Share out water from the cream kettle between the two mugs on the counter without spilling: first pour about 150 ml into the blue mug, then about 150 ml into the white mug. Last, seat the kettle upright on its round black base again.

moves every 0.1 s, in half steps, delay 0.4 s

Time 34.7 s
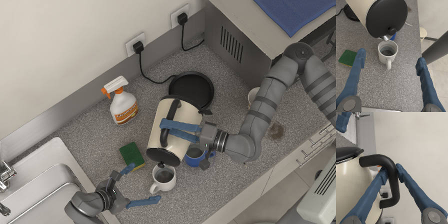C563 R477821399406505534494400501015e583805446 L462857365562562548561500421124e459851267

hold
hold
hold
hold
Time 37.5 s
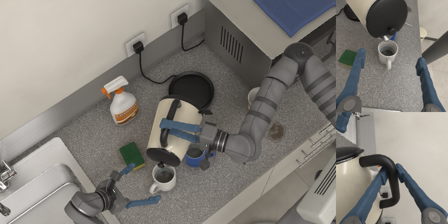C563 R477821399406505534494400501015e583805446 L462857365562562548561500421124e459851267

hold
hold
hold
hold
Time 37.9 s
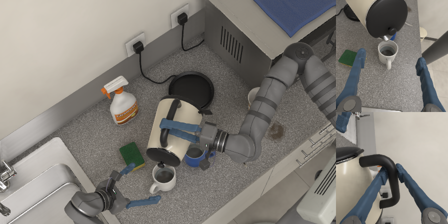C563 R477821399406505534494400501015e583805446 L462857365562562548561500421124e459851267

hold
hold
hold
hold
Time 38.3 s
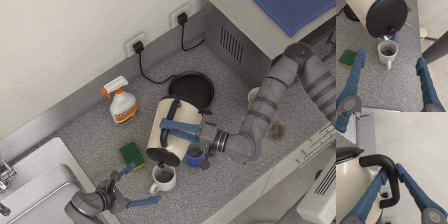C563 R477821399406505534494400501015e583805446 L462857365562562548561500421124e459851267

hold
hold
hold
hold
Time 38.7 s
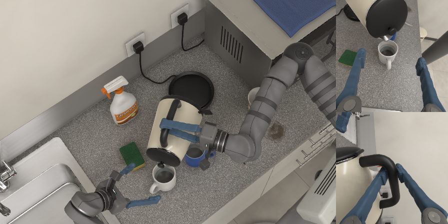C563 R477821399406505534494400501015e583805446 L462857365562562548561500421124e459851267

hold
R506498510500500500500
R514498521497502501500
R528498542491506504500
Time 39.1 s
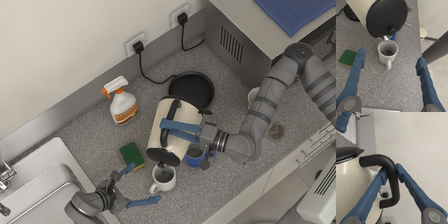C563 R477821399406505534494400501015e583805446 L462857365562562548561500421124e459851267

R539496559488510505500
R550498578482514509500
R559498591477518510500
R564502598472520515500
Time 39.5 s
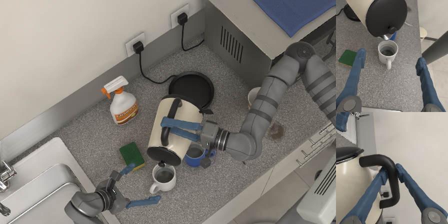C563 R479821402406506534496400504015e586806448 L462857365562562548561500421124e459851267

R566502599469522516500
R563506596468522517500
R560506592468524517500
R559510587469524520500
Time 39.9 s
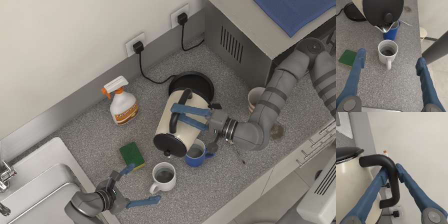C563 R488822416409505542503402520015e598811455 L462857365562562548561500421124e459851267

R554512582471526521500
R551514576470526523500
R548518572469526525500
R544518568468526526500
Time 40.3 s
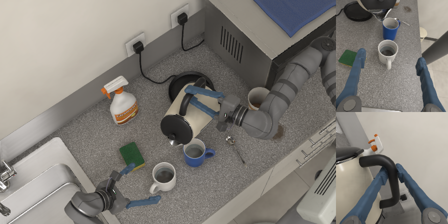C563 R498823432415505552517409537015e610819460 L462857365562562548561500421124e459851267

R542522562470526527500
R538522558472526528500
R538524553473524531500
R536524552474524532500
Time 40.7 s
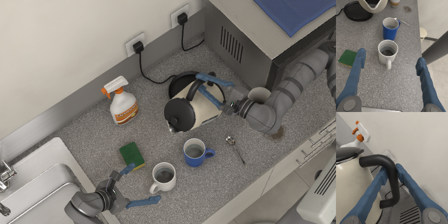C563 R506827445423504563536421549015e617827462 L462857365562562548561500421124e459851267

R535524550474524534500
R535526550475524535500
R535526550477524535500
R535526550477524535500
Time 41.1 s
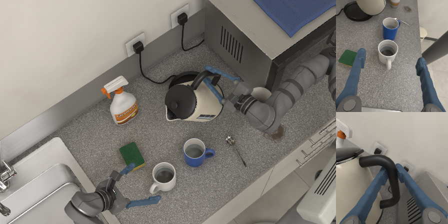C563 R513831455432502573556437554015e620837461 L462857365562562548561500421124e459851267

R534526547479522536500
R534526547479522536500
R535526550481520537500e515542488
R533526549482520536500e517538489
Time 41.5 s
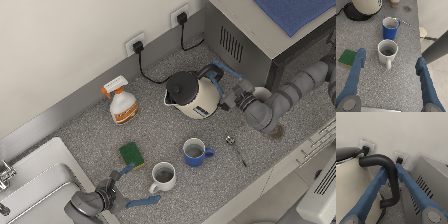C563 R519836463443500582574457552015e622847460 L462857365562562548561500421124e459851267

R531526548483518536500e519534490
R524530544486514531500e518528491
R518534543489510526500e519522494
R508542540493506519500e516514495
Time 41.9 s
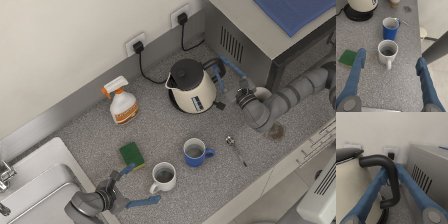C563 R524841472454499589587478545015e625854458 L462857365562562548561500421124e459851267

R500544538e513508498
R496540529496502507500e508504497
R495530522
R496516512
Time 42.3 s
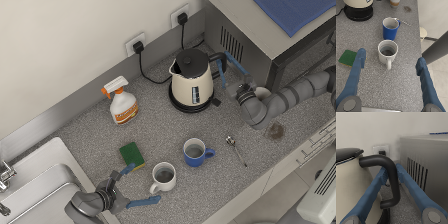C563 R528847479460498592592493539015e628858456 L462857365562562548561500421124e459851267

hold
hold
hold
hold
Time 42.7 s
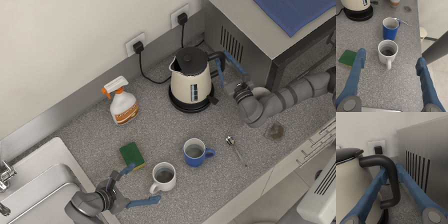C563 R527853484461498592592494539015e629858456 L462857365562562548561500421124e459851267

hold
hold
R501494498
hold
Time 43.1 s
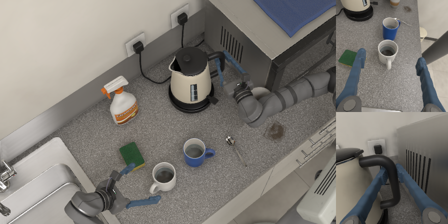C563 R527854484461498592592494539015e629858456 L462857365562562548561500421124e459851267

hold
hold
R499506502496500507500
R497516501495500506500
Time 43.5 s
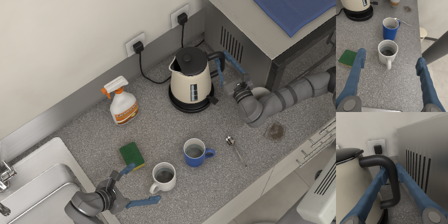C563 R527853484461498592592494539015e629858456 L462857365562562548561500421124e459851267

R497526501490500506500
R496528500489500508500
R496524498490500506500
R495518497
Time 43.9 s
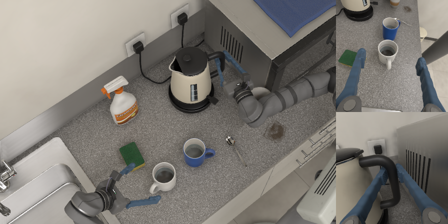C563 R527855484461499592592494539015e629859456 L462857365562562548561500421124e459851267

R496510498
R498504499
R500498500496500507500
hold
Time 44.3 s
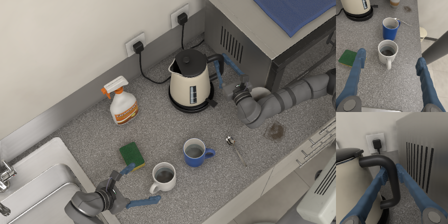C563 R526859484461503592592496539015e629861455 L462857365562562548561500421124e459851267

hold
hold
R500500500500500500530
hold
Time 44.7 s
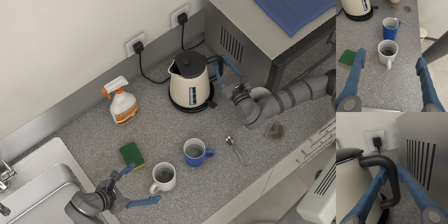C563 R526860484461504592592496539015e628861455 L462857365562562548561500421124e459851267

hold
hold
R501504498498500504500
hold
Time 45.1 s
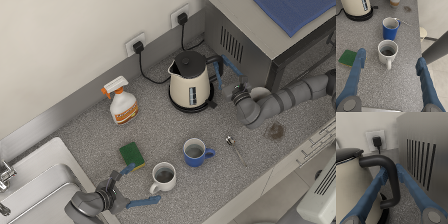C563 R526860484461504592592495539015e628861455 L462857365562562548561500421124e459851267

R503502495 L502498496
R505500487 L505494494
R512498472 L511488488
R519496456 L515482483
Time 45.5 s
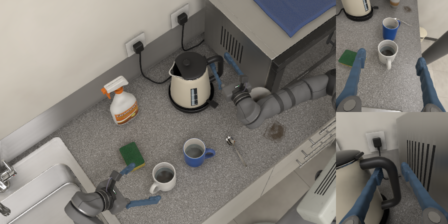C563 R526860484461503592592496539045e628861455 L462857365562562548561500421124e459851267

R523492442496500498503e497522489 L521478477
R521482434492500498500 L525472473
R516466430486500497509 L529470470
R512454425479502496500 L527468469
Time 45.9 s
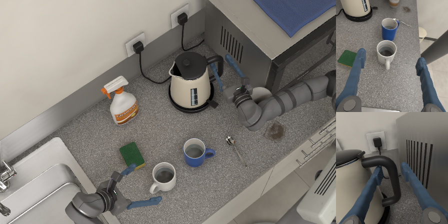C563 R527860480461503592592497539045e629863454 L463856363562562548561500421124e459850265

R509448430476502494508 L526472471
R505450437479502493500 L523474474
R505460451482500495500 L520480479
R502472465487502495500 L515482483
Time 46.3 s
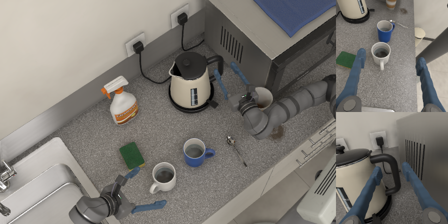C563 R531855468461510591592498539054e625869451 L468851359562562548561500421124e460849260

R502482479492502498500 L510488489
hold
hold
hold
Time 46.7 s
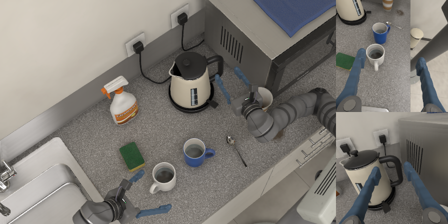C563 R531848459462523590592500539058e613878443 L471847355562562548561500421124e461847257

hold
hold
hold
hold
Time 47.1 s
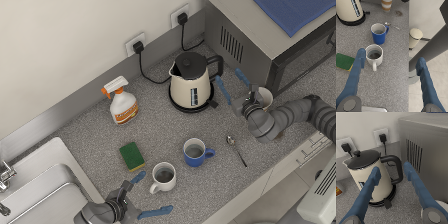C563 R532847458462524589592500539058e609881440 L472846354562562548561500421124e461846256

R499502502
hold
hold
hold
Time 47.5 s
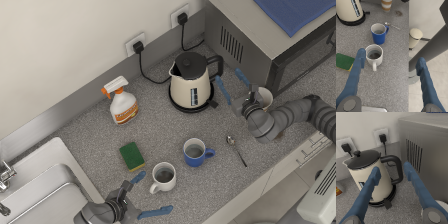C563 R532847458463524590592500539058e609881440 L472846354562562548561500421124e461846256

hold
hold
hold
hold
